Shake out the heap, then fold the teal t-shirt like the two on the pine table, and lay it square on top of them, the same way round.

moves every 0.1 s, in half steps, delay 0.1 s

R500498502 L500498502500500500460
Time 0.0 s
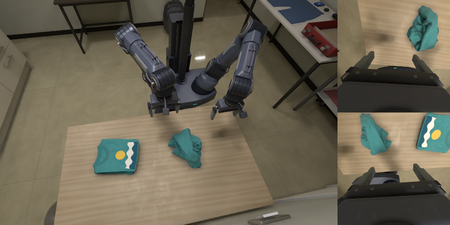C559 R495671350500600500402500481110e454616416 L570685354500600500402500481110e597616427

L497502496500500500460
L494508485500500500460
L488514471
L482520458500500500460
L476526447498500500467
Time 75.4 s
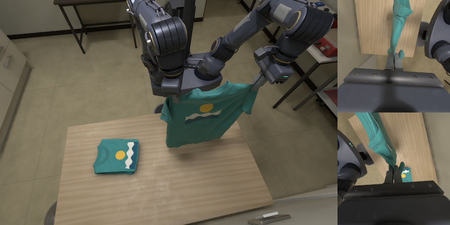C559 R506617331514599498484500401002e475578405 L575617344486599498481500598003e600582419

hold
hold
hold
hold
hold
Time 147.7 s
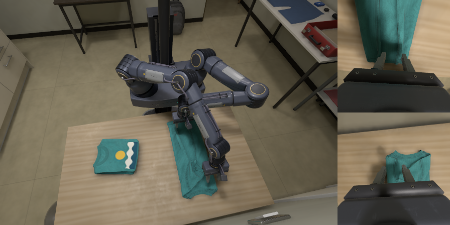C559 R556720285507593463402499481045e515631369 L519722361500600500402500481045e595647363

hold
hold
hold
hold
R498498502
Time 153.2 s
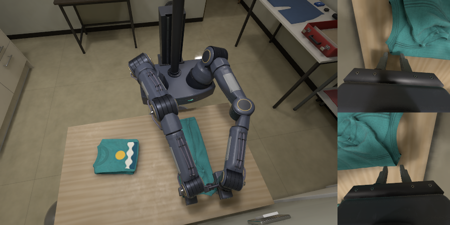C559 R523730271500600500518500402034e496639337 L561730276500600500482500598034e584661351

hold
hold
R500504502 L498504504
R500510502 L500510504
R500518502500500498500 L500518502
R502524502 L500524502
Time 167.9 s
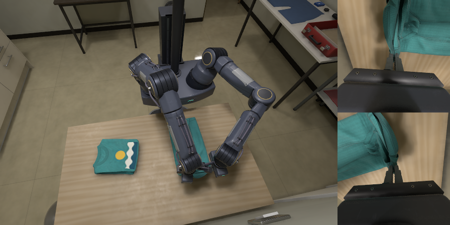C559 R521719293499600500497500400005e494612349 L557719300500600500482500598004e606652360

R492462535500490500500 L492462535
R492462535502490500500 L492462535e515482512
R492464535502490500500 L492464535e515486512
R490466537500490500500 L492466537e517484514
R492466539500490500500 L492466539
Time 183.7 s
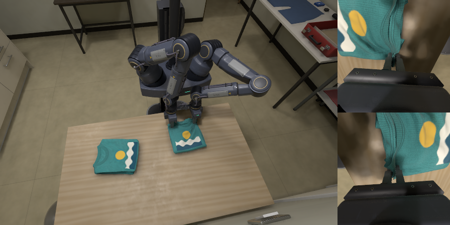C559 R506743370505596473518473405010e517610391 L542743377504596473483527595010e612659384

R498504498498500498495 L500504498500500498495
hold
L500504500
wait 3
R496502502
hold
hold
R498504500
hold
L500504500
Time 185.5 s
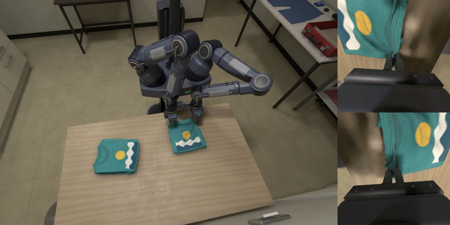C559 R506739369505596474517473405008e515607392 L543739376505596474483527595008e613657384

R499456490504500502500 L503456486504500500500
R499454488504500500500 L503454486506500499500
R501456486506500501500 L504454484504500500500e507466513
R502456482506500503500 L502454482504500500500e511470513
R502458482506500503500 L504458482506500501500
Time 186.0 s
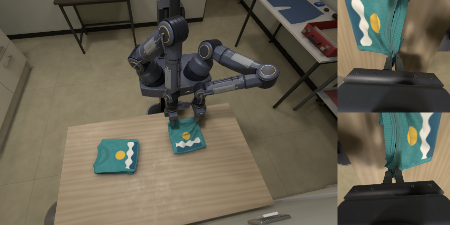C559 R506726364503598479517479404008e501593395 L544726371504598478483522596008e615644388

R502458480506500501500 L502458482506500501500
R502458480506500501500 L502458480504498500500
R502458478504500500500 L504460478504498500500
R504458476504500500500 L504460476506500501500e505482511
R503462474506500503500 L504460476506500501500e505488509
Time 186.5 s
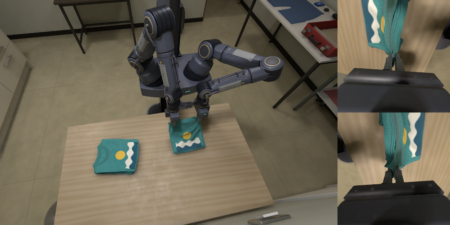C559 R508715358503599484518484403008e488586396 L545715365503599484482516597008e617636392

R503462472506500503500 L505462472504500500500
R505462474504500500500 L505462472504500500500
R505462472504500500500 L503460472506500501500
R503462474506500501500 L505462474506500501500
R503462474506500501500 L505462474504500500500
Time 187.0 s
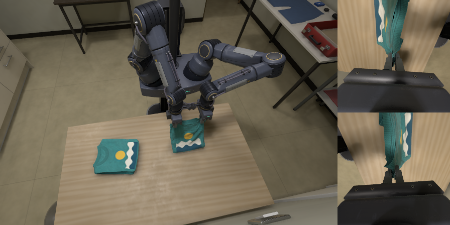C559 R509705351501599489518489402008e482584395 L546705358502599489482511598008e616633393

R503460474504500500500 L505460474504500500500e496492500
R504460476504500502500 L504460476e494494497
R504460476 L504460476504500500500e492492497
R504460476504500500500 L504460476e490488497
R502464478 L502464478502500500500e490490495
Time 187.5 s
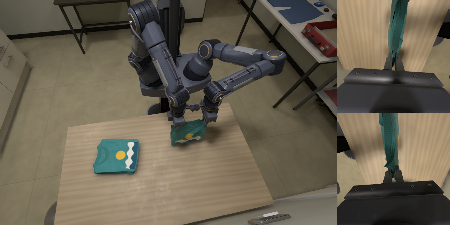C559 R510694344500600493518493402008e477583395 L548694351501600493482507598008e615630393

R502470482502500500500 L502468482502500500500e490492495
R501476488502500500500 L503476488502500500500
R501482490502500500500 L503484492
L500490496
hold
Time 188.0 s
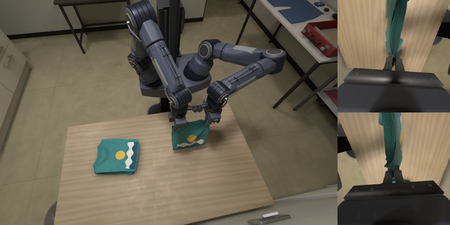C559 R511688339501600495518495402008e475582395 L549688346501600494482506598008e614627393

hold
hold
R498498502
hold
hold
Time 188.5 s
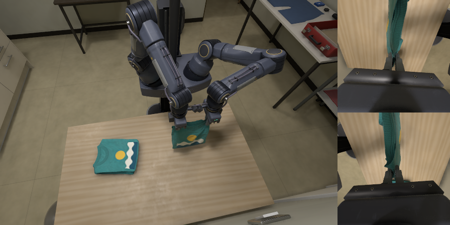C559 R511688339501600495518495402008e475582395 L549688346501600494482506598008e613627393

hold
hold
hold
hold
hold
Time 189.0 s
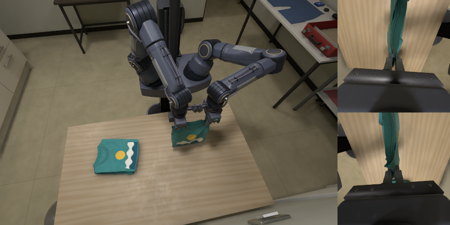C559 R511688339501600495518495402008e475582395 L549688346501600494482506598008e613627393

hold
hold
R498496498500496500500 L498494504502496500500
R501490494500490500500 L497490506502492500500
R501484490500486500500 L495486508500486500500
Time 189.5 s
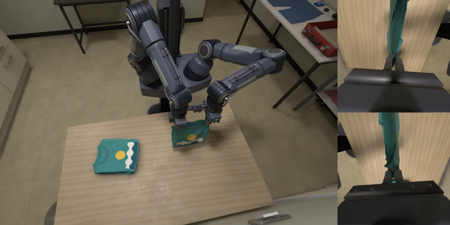C559 R511687339501600495521495402008e475583394 L548687347501600495479505598008e613626393

R501480486502482500500 L495482510500482498500
R502476484502478500500 L495478512502478500500
R504476480500476502500 L493476511502476500500
R506478481500474500500 L493476511502474500500e492490499
R504482482502474500500 L491480511502474500500
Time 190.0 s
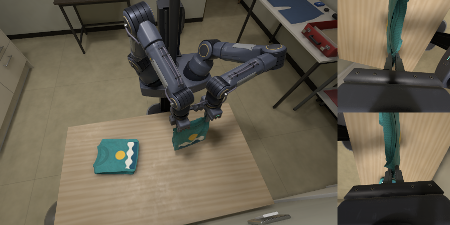C559 R513681333501600496541496409008e473584392 L547681349502600497459504591008e611622394

R504486482502474500500 L491486509502474500500
R504492484500474500500 L491492509502474500500
R506492484500474500500 L491494507502474500500
R506494484500474502500 L491494507500474500500
R510494483500474502500 L489494507500474502500
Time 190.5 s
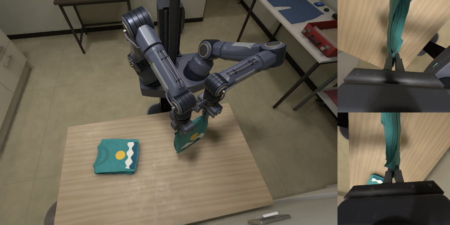C559 R514679329501600498560497420008e472585388 L545679351502600498440503580008e610619394

R510496485500474500500 L489496507500474502500e494498497
R510496485500474500500 L489496507500474500500e492498495
R510496485500474500500 L487494507500474500500
R509494487500474500500 L487494507500474502500
R511494487500474500500e513510487 L487496507502474502500
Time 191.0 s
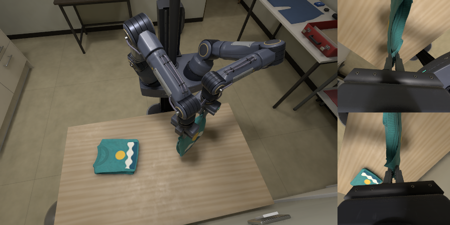C559 R517678324501600499577498437008e473588384 L542678352502600499423502563007e608617394

R513496487500472502500e515512488 L485496507502474500500
R515498488500472502500 L485496505500474500500
R513496487500474500500 L485496505500474500500
R515496489500476500500 L485496505500474500500
R515498489498474500500 L484498502500472502500
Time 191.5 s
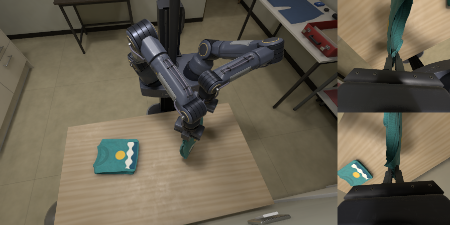C559 R521677320501600499592499460008e477592380 L538678353501600500408501540007e604613393

R515498489500474500500 L484498502500474502500e491500493
R517496490500474500500 L483496504500474500500e489500491
R519498492500474500500 L484498502500474500500
R519498494500474502500 L484498502500474500500
R517498492500474502500 L484498502500474502500
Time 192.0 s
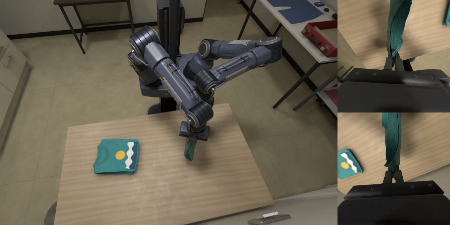C559 R526677317500600500599500484007e479596376 L534677353501600500401500516007e601612392

R517498492500476500500 L484498500500476502500
R515498495500480500500 L486498501500480500500
R510498497500484500500 L488498501500486500500
R508498499500488500500 L492498501500490500500
R504498500 L496498502500494500500
